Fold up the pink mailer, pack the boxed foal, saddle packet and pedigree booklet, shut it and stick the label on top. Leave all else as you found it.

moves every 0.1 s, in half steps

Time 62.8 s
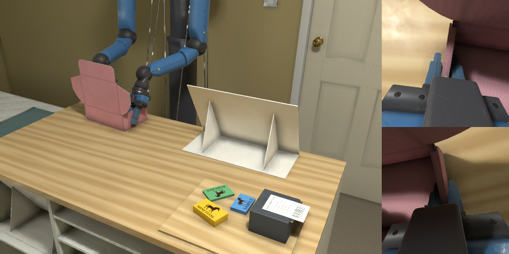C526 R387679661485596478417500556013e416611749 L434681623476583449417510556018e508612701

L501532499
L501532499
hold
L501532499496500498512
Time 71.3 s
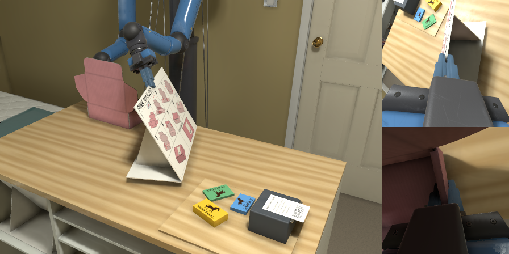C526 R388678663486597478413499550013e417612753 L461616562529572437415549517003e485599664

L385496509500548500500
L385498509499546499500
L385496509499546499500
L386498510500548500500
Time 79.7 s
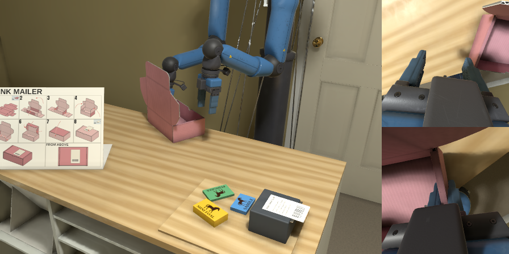C526 R465678647477597488449499586013e533612712 L515644577492600495450500587070e584611618

B499506496
hold
hold
hold
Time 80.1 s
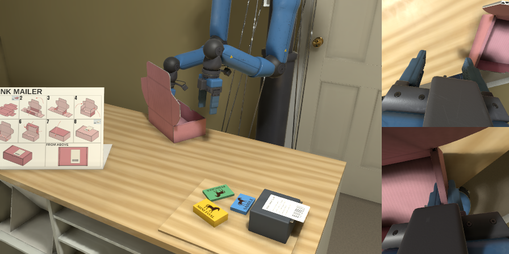C526 R465678647477597488449499586013e534612711 L515643576492600495451500587070e585611617

hold
hold
R474498483
R447498467
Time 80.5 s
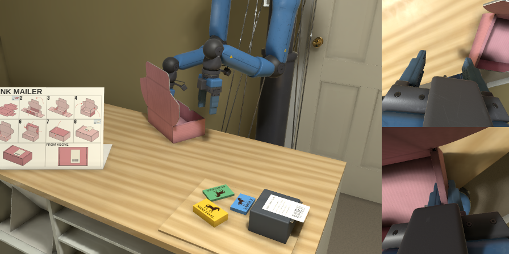C526 R463678645477597487449499586013e532611709 L516643576492600495451500587070e585611617

R436500461
R434500462 L496496493
R436498464 L496476456495500507500
R440498462 L494454415491500511500
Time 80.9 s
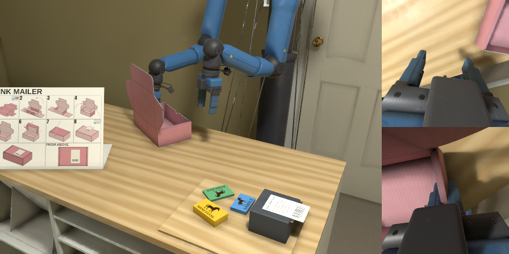C526 R448679637478597487449500586013e519608698 L515641572490599494451501587070e583611616

R440498462 L493444399489500512500
R443496465 L493444396489496512512
R464496478 L492444395488478511500
R489500494 L492442395490458509500
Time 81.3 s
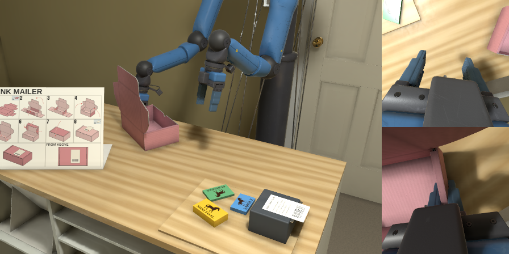C526 R437678630478597488449499586013e508603689 L513629549482597485445503583070e575609606

R501504501 L495442398492446509500
R503508503500502500517 L498442398492438509500
R501506501 L498442398492436509500
R503496500 L498444398495436510500
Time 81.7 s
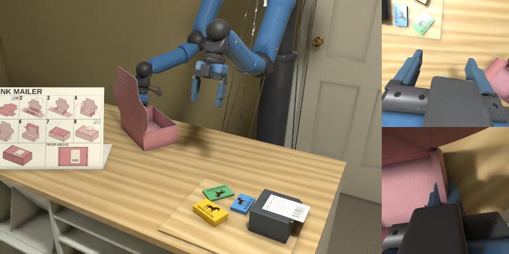C526 R437679630477597487450500587013e508603689 L511616526485595472413501550082e565603592

R507454502 L496444396497436508500
R510408505500498500500 L496444396497436508500
R503388516500488500500 L500442401498436507500
R495390531501476499500 L503442404501434504500
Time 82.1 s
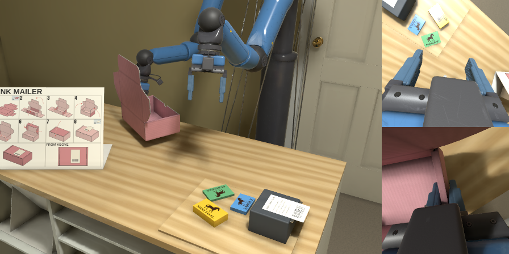C526 R438663632478597487447500584025e512605692 L510604502495594466400496502082e555591576

R482396543503460497500 L500442404507434502500
R473406548504446496500 L500446406508434500500
R473422542503448497500 L498454422506444498500
R478438536503458497500 L497464436504454496500
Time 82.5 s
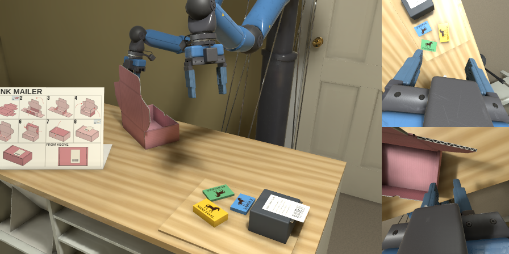C526 R434643641485597482421499561030e508604695 L510592482511596473411497455082e546569558

R482442534504462499500 L499466445506458498500
R479430537501456501500 L501474462504472499500
R471414539500446506500 L501488486500490500500
R457404530498442515500
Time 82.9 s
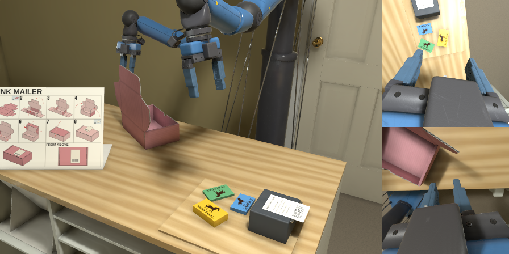C526 R429627649490597479405497530030e500601695 L510587474518596479423500436082e543552550

R444402512494444527500 L497500503500500500500
R436404498494446532500
R434404489498446534500
R433404488504448534500
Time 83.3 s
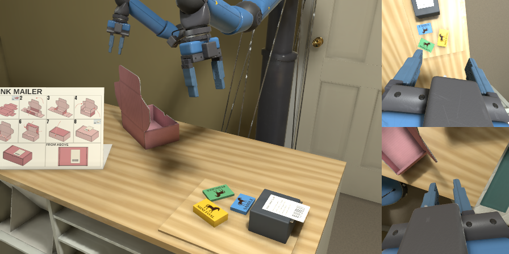C526 R415605650479593469404475488030e489595694 L510587474518596479423500436082e543552550

R434404489509448535500
R452428492507462526500
R482468498502484511500
hold
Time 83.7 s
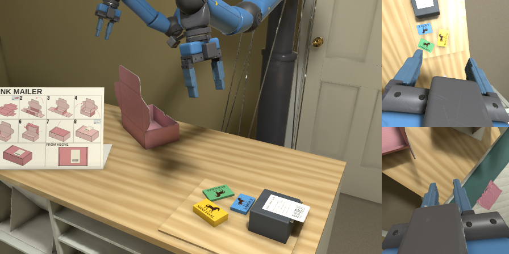C526 R405590648472590467417460461030e480587691 L510587474518596479423500436082e543552550

R501500501
hold
hold
hold
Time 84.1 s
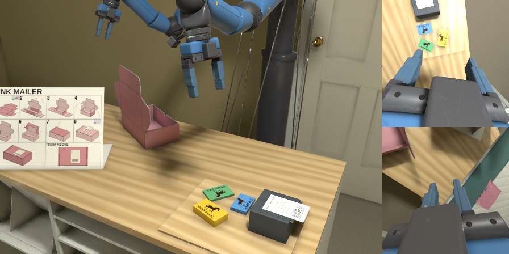C526 R405590649472590467417460462030e480587691 L510587474518596479423500436082e543552550

R501500501 L501500501
R503498503
hold
hold
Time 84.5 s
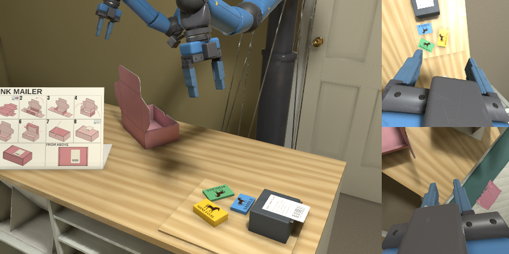C526 R405590649471590467417459462030e480587692 L510587474518596479423500436082e543552550

R500500500
hold
R500504500 L500504500
R500512500e500512500 L500512500e500514500
R501520501e499522499 L501520501e500526500
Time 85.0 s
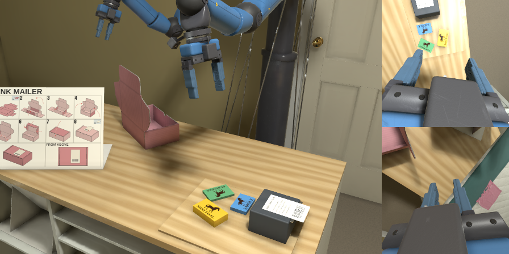C526 R405592649471590467417459462030e480588692 L510589474518596479423500436082e543553550

R500526500e499530499 L500526500e500532500
R500532500e500534500 L500532500e500536500
R500542500e501540501 L500542500e500542500
R500548500e504544502 L500548500e501546501
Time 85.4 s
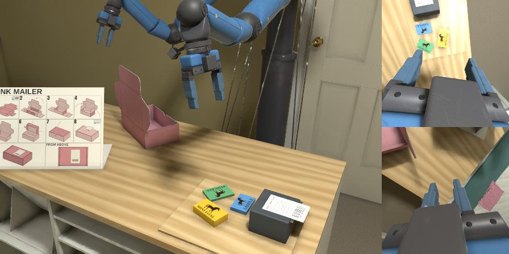C526 R405600649471590467417459462030e480596692 L510596474518596479423500436082e543561550

R500552500e504546502 L500550500e501546501
R501546501e503544500 L500546500e501546501
R501540501e500542500 L501542501e500544500
R500542500e500542500 L500542500e501544501
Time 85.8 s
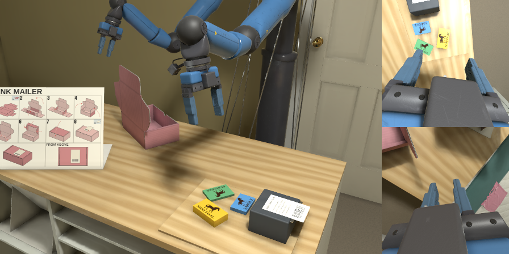C526 R405610649472590467417460462030e481606692 L510607474518596479423500436082e543571550

R500542500e500542500 L500542500e500544500
R500542500e500542500 L500542500e500544500
R500540500e500542500 L500542500e500544500
R501542501e500542500 L501542501e500544500
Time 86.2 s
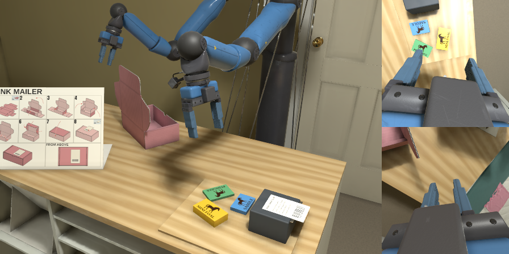C526 R405620649472590467417460462030e481616692 L510617474518596479423500436082e543581550

R501540501e500540500 L501538501e500542500
R500540500e500540500 L500540500e500542500
R500538500e500540500 L500540500e500542500
R500540500e500542500 L500540500e500542500
